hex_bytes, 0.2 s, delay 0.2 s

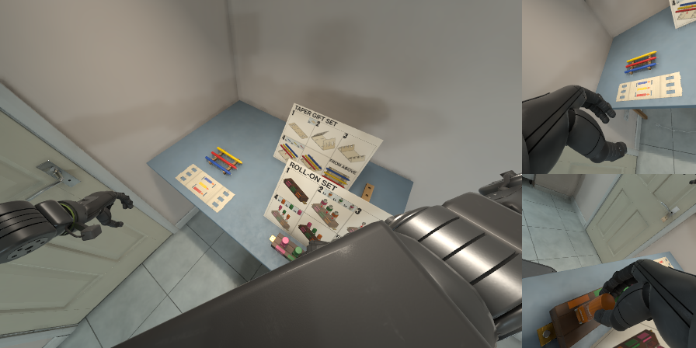R 176 661 102, 1 100 -1, -99 1 10, 16, tips 13 24 105, 20 52 106, 6 52 105, -8 36 47, -18 35 43. L -365 438 178, 0 100 0, 5 0 -100, 36, tips 13 -15 104, 20 -63 105, 6 -63 105, -8 -34 55, -18 -32 50. Base. Camera 758, 0 82 58, 100 0 0

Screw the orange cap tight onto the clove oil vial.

7F38078018067FECFDFD18158098018008008008008008008008008008008008008008008008008008008ED800800800800800800800800800800800800800800800800800800
